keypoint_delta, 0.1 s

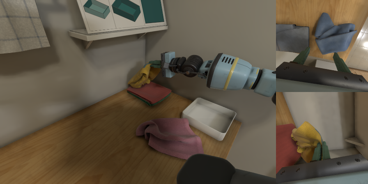R 72 234 649, -73 19 66, -13 -98 13, 5. L -509 221 -218, 0 100 2, 71 1 -71, 78. Base. Head -45 32. Camera 426, 0 53 85, 100 0 0

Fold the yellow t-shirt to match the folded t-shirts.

R508511489505514500502506503 B500500500
